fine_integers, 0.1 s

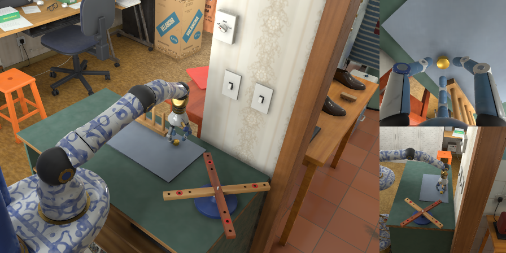R 678 32 51, -1 1 -100, -50 87 1, 46, tips 0 -31 147, 27 15 147, -27 16 146. Base. Camera -348 -728 1114, 65 44 -61, 61 -79 8
67826,3236,5105,8121,-30282,-193,4630,0,-3139,14687,2687,1547,14697,-2687,1557,14639,0,0,0

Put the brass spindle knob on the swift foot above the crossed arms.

67843,3241,3374,8125,-30309,-186,4623,0,-3141,14684,2679,1553,14702,-2703,1483,14638,3,-2,0
